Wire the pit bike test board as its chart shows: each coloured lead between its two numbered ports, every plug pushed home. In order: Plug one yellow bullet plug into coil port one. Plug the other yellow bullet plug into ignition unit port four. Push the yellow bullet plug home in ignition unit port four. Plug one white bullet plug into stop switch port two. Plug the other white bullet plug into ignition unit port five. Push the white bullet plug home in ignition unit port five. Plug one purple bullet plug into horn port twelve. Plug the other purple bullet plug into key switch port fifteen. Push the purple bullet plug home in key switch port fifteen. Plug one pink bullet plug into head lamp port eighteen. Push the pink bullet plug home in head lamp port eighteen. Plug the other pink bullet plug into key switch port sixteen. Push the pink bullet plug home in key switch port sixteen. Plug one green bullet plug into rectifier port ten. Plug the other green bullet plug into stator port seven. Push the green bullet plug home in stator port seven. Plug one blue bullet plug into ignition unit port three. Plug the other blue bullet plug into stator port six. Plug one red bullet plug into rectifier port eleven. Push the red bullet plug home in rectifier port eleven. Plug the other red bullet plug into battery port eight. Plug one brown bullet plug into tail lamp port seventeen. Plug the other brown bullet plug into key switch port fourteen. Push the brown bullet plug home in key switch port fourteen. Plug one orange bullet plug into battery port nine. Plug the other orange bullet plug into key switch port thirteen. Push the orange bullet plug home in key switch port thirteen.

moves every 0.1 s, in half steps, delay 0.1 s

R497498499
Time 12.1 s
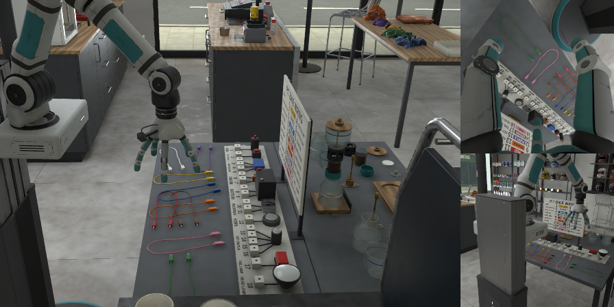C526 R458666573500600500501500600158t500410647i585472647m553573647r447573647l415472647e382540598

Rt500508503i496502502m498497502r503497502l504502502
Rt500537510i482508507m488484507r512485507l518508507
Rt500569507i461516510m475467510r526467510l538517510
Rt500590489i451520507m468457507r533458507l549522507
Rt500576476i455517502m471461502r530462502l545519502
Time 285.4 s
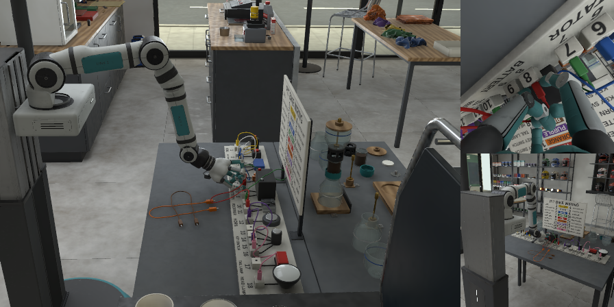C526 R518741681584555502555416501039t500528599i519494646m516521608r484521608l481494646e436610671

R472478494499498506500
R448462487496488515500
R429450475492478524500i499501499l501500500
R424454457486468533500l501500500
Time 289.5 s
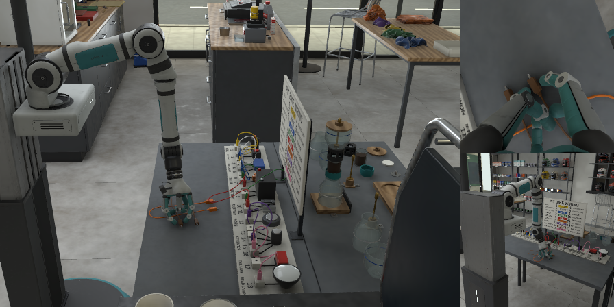C526 R459751628514587452476550583039t500528600i519494647m516521608r484521608l481494647e435596657

Ri488504493l512504493
Ri488504493l512504493
Ri488503492l512502492
Ri488502492
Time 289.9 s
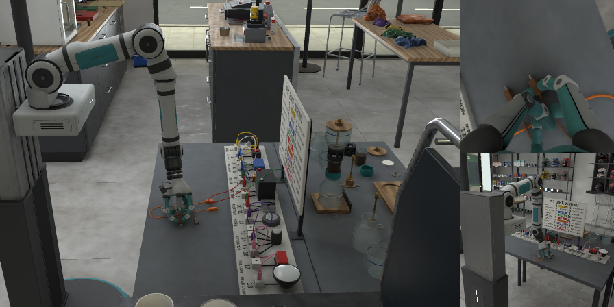C526 R459751628514587452476550583039t500528599i512498644m516521608r484521608l488498644e435596657

Ri488501492l512500492
Ri488500493l512500493
hold
hold
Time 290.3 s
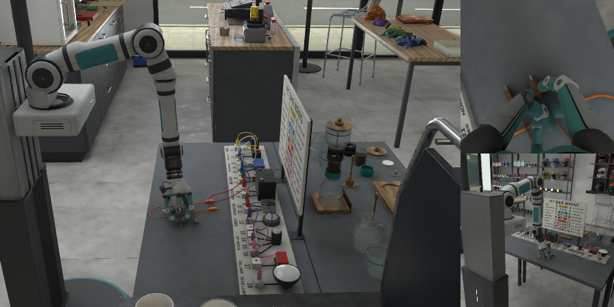C526 R459751628514587452476550583039t500528599i512498643m516521608r484521608l488498643e435596657

R499484498
R499462498501500497500
R499430496499504498500
R501404494498510501500
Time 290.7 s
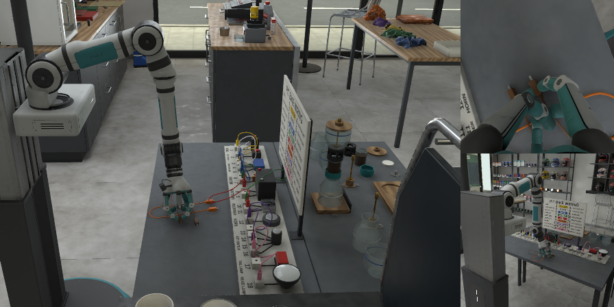C526 R460745628514587452477550584039t500528600i512498643m516521608r484521608l488498643e432588656

R505384489501520502500
R507376486504528502500
R509372482510532501500
R510372479516534499500
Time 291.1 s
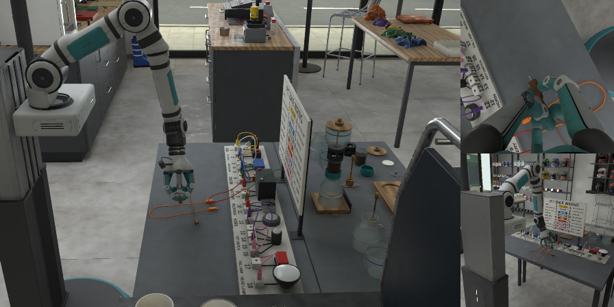C526 R461720626506588452490548587039t500528599i512498643m516521608r484521608l488498643e420567653

R511370476523534495500
R510368475528534491500
R507366474532532486500
R507364474530530480500
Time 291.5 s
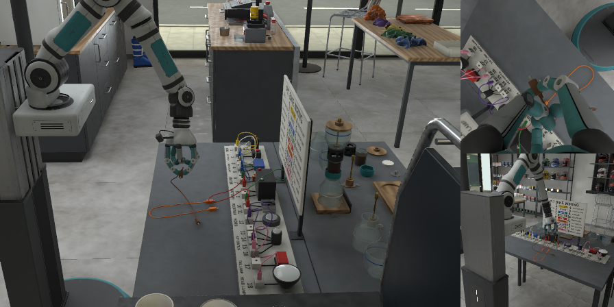C526 R463692622501595468515531594038t500528600i512498643m516521608r484521608l488498643e399548645

R505366475528528477500
R505368478524524475500
R504374481518520473500
R502384484514516474500
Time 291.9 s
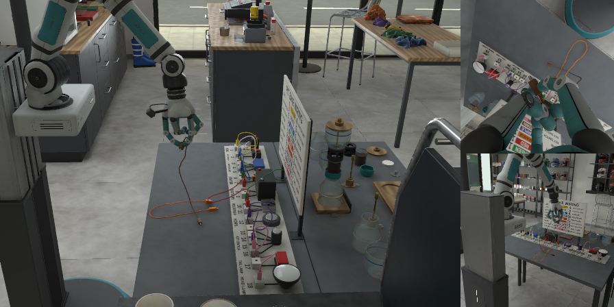C526 R465663618515598486537508593039t500528599i512498643m516521608r484521608l488498643e375537643

R499396491510514475500
R497404495506512477500
R496406493502512477500
R496408486502514477500
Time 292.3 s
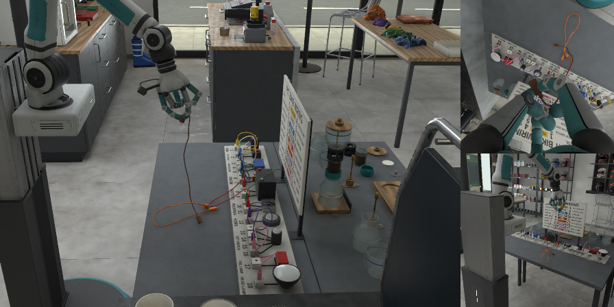C526 R466643616530595490546495589038t500528600i512498643m516521608r484521608l488498643e361534646

R496416464501518480500
R499436443501522483500
R501486425504528495500
R504540416509530506500
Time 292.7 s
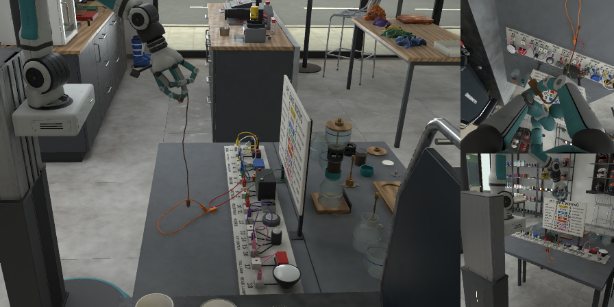C526 R465625609543589486556486582039t500528599i512498643m516521608r484521608l488498643e349534650

R507586421514528514500
R508612432519524518500
R511620452521518517500
R520616468523512513500
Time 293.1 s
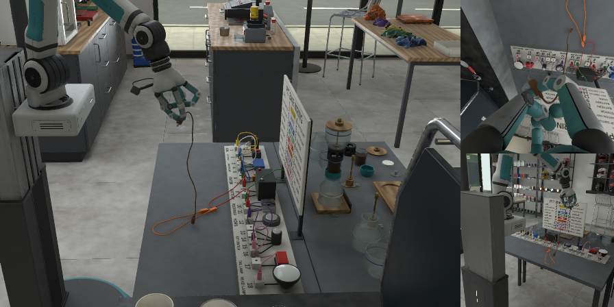C526 R467641593531594488573484567039t500528600i512498643m516521608r484521608l488498643e366535641

R537608473526510507500
R554602469528508498500
R567598463528508491500
R573596459528508484500
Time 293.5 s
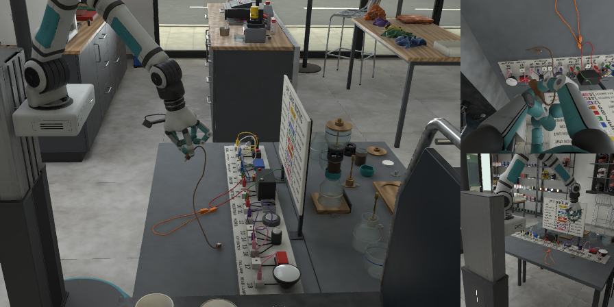C526 R475666586525597505579477557039t500528599i512498643m516521608r484521608l488498643e389545626

R573594459528506477500
R572594460528508470500
R573596461525510465500
R574596460522510461500
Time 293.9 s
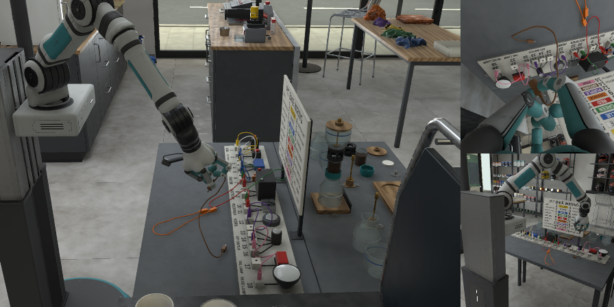C526 R494690577542587525576451543039t500528599i512498643m516521608r484521608l488498643e408570605

R573596461518516459500
R569594464514520460500
R566588466509522463500
R564580470507524467500
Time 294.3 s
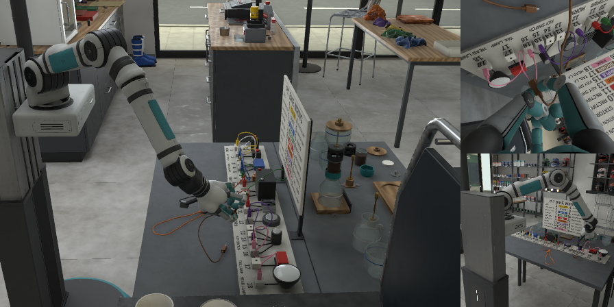C526 R509709570564571530565430528039t500528600i512498643m516521608r484521608l488498643e415590596

R552564477505520475500
R539548483502514482500
R527528490501508487500
R515512497
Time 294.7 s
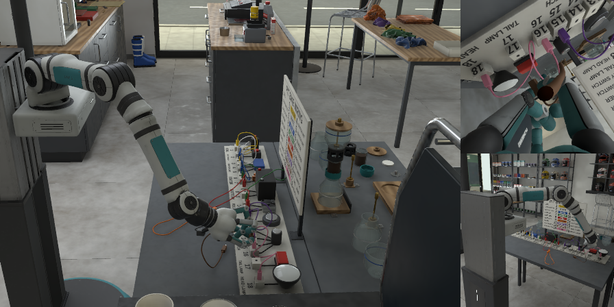C526 R521725564580556523554417516039t500528599i512498643m516521608r484521608l488498643e419615593

R507500500
R501498502499502498500
hold
hold
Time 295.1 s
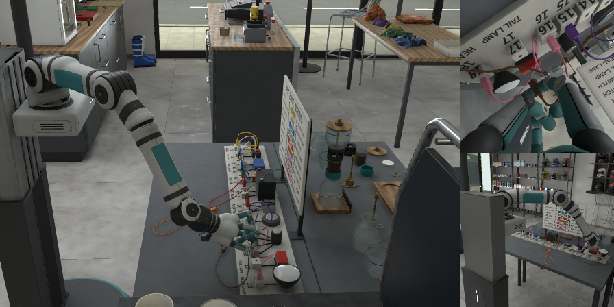C526 R523726563581554523552416515038t500528600i512498643m516521608r484521608l488498643e419617593

hold
hold
R498496504
R499494506
hold
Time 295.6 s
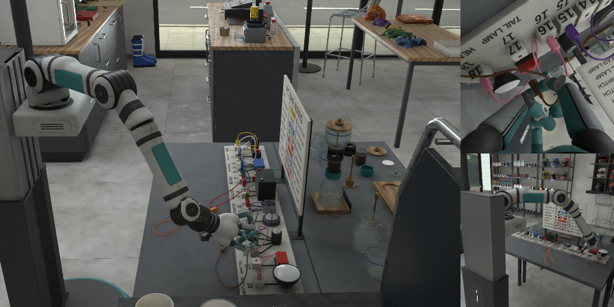C526 R523726564581554522552416515039t500528599i512498643m516521608r484521608l488498643e419616593

hold
hold
R500520500503500501500
R503542501506500501500
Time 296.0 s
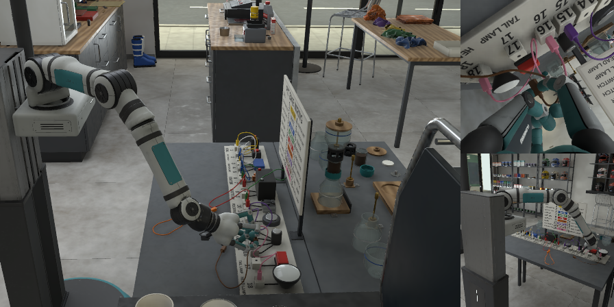C526 R523726564581554522552416515038t500528600i512498643m516521608r484521608l488498643e419616593

R503548501
R500536500
R497522502
R497508502
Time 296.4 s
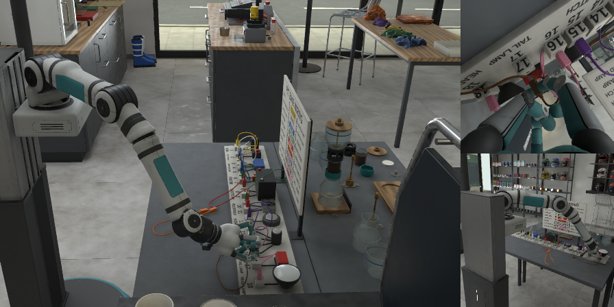C526 R524736564580554524553416513039t500528599i512498643m516521608r484521608l488498643e419627593

R496500498
R494498494
R497498492
R504498492
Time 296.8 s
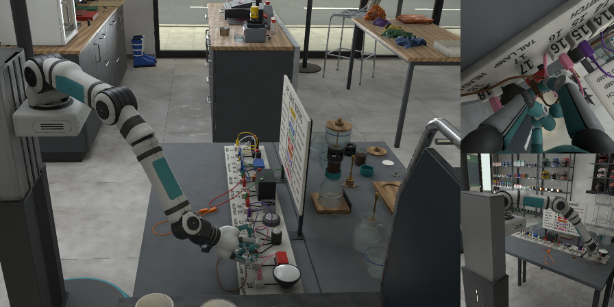C526 R523737563581554524553416513038t500528600i512498643m516521608r484521608l488498643e419628593

R511498498
R516496502
R512496511
R505496518
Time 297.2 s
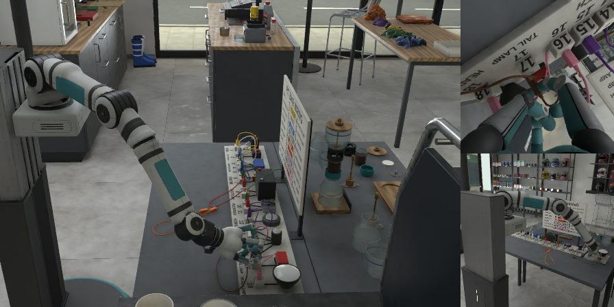C526 R527737563581554524553416513039t500528599i512498643m516521608r484521608l488498643e419631593

R497496521
R489498519
R484498515
R479496509
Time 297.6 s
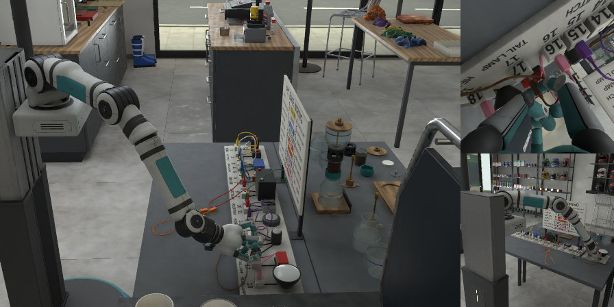C526 R526737566581554523553416513039t500528600i512498643m516521608r484521608l488498643e420629594

R478498500
R481498493
R486498486
R491496482
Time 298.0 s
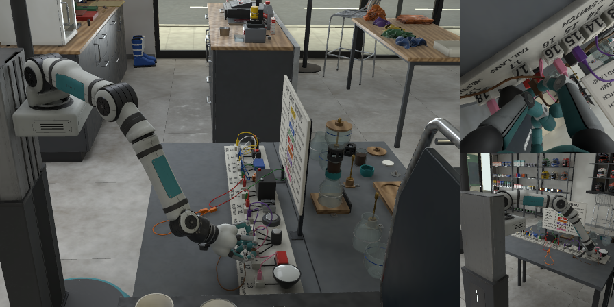C526 R522737565581554524553416513039t500528599i512498643m516521608r484521608l488498643e420626593

R501496483
R507496486
R512498490
R515498497
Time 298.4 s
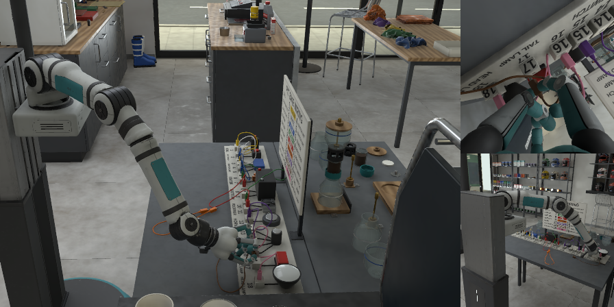C526 R523737561581554524553416513039t500528599i512498643m516521608r484521608l488498643e418628592

R509494511
R499494520
R495494518
R497496507
